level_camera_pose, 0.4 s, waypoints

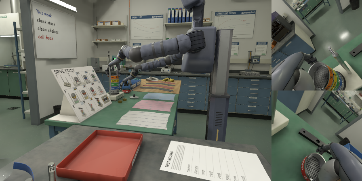R -82 296 1692, 0 100 0, -97 0 26, 95, tips 15 -8 124, 24 102 125, 7 102 125, -10 40 66, -21 39 60. L -171 142 1455, 0 100 0, 97 0 -26, 71, tips 15 -4 124, 24 -90 125, 6 -91 125, -10 -43 56, -22 -41 51. Base. Camera 1150, 0 18 98, 100 -1 0
R480574673500600500403500526095t500500500i500500500m500500500r500500500l500500500 L457535614500600500597500474071t500500500i500500500m500500500r500500500l500500500 B500500500

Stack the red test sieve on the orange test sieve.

Rm500501500r500500499 L457536614500600500597500474056t501479499i499509500m500511499l501500500
